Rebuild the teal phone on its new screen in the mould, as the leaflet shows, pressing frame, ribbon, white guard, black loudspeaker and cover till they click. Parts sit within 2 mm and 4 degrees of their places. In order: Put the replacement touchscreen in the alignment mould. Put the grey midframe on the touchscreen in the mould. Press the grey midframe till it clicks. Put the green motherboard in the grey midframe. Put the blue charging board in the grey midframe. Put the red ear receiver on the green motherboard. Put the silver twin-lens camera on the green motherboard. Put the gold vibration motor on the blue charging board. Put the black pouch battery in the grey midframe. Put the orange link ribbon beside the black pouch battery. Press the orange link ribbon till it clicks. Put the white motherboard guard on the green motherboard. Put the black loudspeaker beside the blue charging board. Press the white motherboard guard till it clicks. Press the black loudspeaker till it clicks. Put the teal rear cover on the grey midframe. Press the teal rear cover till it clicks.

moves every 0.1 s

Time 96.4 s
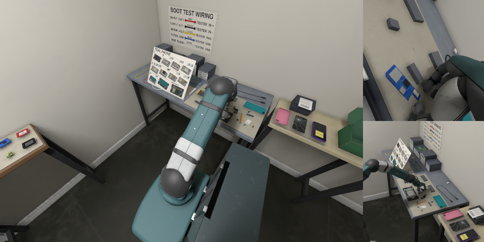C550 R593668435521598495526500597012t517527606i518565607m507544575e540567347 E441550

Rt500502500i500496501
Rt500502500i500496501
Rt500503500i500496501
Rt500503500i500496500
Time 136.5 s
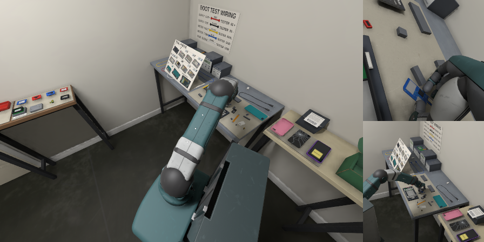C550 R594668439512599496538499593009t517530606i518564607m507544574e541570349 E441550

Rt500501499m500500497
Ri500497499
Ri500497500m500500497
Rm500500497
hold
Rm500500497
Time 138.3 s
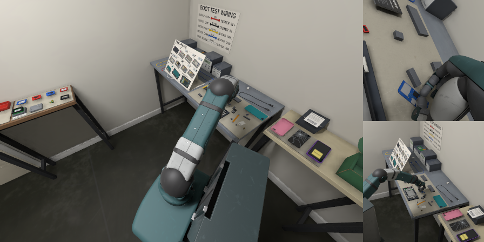C550 R594665439512599496537500593000t517537607i519554608m507544574e541569348 E441550

R500498500t500503500i500497500
R501490500499498499500
R501481500499496497500t500504500i500499500
R502478501498494496500t500502500
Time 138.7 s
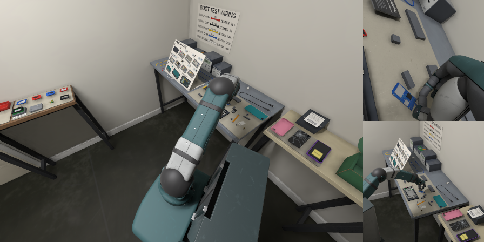C550 R594660439515599495534499594000t517540607i519552608m507544574e540567347 E441550

R502481501498494496500t501502498i501497498m499500499
R502489501499496497500m500500497
Rt500502498
R500499499t500502499m500500497
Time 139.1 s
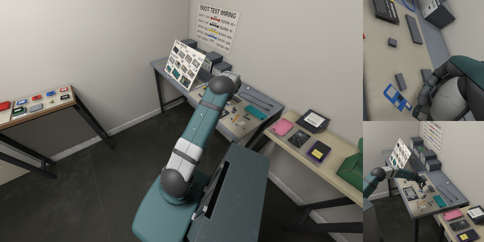C550 R595656439519598495529500596000t518540606i520551608m507544572e539565346 E441550

Rm500500497
R500500500i500498499m500500497
Rt500498503i499502504
Rt500485514i496520516m500500501
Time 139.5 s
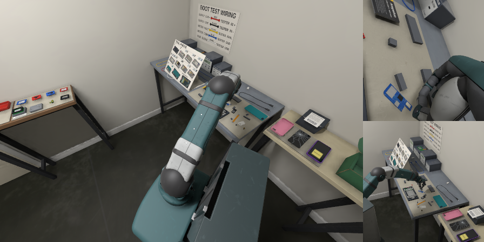C550 R595656439518598495529500596000t518538608i519553611m507544569e539565345 E441550

Rt499466519i496542518m500500502
Rt498456513i497545510m500501503
Rt499467505i500530501m500500504
Rt499482499
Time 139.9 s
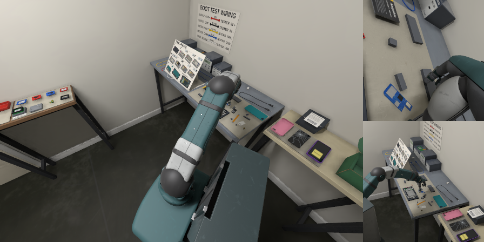C550 R595656439518598495529500596063t516494625i515601625m507544573e539565345 E441550

Rt499491498i500507498
hold
hold
R500501500t500509501i500493501
R500502500t500515501i500487501
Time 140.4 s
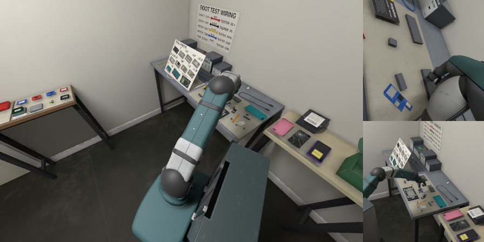C550 R595656439518598495529500596067t515491624i515601625m507544574e539565346 E441550

R500503500t500514501
R500503500t500511500
R500503500t500512500i500494499
R500502500t500512500i500490500
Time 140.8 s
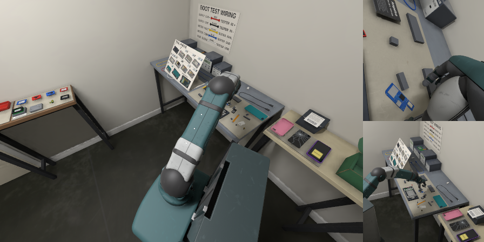C550 R595657439518598495529500596043t515508625i515588626m507544574e540565346 E441550

R500502500t500511500i500490500
R500503499t500509500i500489500
R500503500t500509500i500488500
R500503500t500509500i500487500
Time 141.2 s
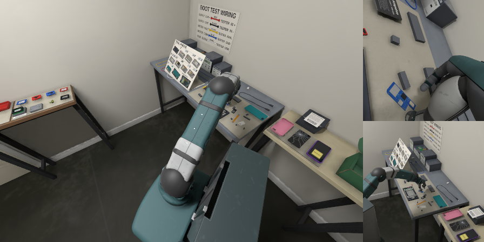C550 R595658439518598495529500596024t515520625i515574626m507544574e540566346 E441550

R499502500t500509500i500494500
R499503499t500504500i500494500
R500503500t500500499i500497499
Rt500505498i501491498m500500499
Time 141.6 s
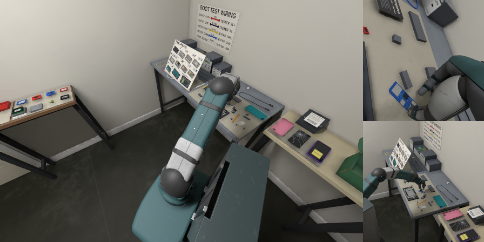C550 R595660439518598495529500596012t515527625i515565626m507544574e540566347 E441550

R500501500t500502500i500499500m500500501
hold
hold
hold
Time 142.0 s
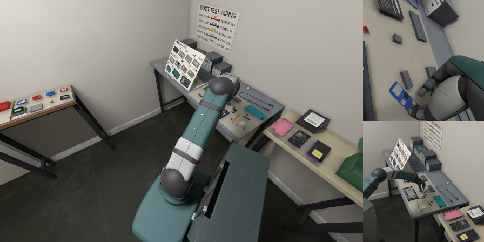C550 R595660439518598495529500596010t515529625i515564626m507544575e540567347 E441550

R500506500
R500511501
R500511501
R499508500
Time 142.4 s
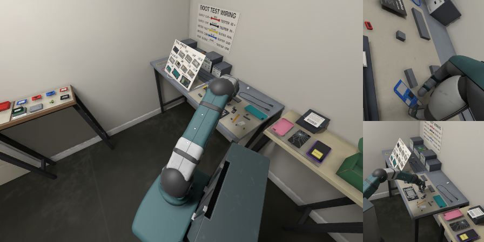C550 R595663439518598495529500596010t515529625i515564626m507544575e540568347 E441550

hold
R500504499500500500500
R500504500
hold
Rt500505500i500494500
hold
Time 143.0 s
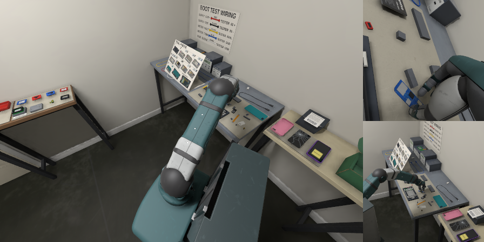C550 R595663440519598495529499596009t515530625i515564626m507544575e541568348 E441550

Ri500493500
Rt500506499i501492499
Rt500505500i501491499
Ri501491499
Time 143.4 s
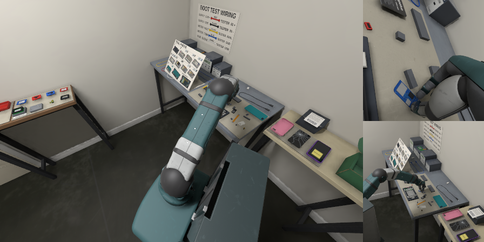C550 R595663440519598496529499596000t515536624i516558627m507544575e541568348 E441550

Rt500504500i501492499
Rt500505500
Rt500505500
Rt501503499i502492498m500500499
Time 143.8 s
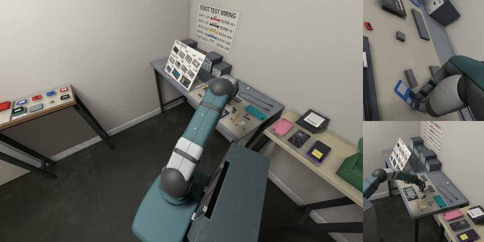C550 R595663440519598495529499596000t515539625i516556627m507544575e541568348 E441550

Rt501504498i502490497m500500497
hold
Rt501505498i501490497m500500497
Rm500500497
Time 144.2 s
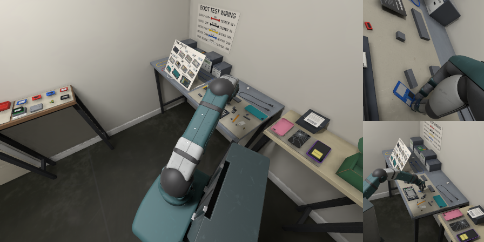C550 R595663440519598495529499596000t514538625i516554626m507544571e541568348 E441550

R500503499
R500502499m500500497
R500501499
Rm500500497
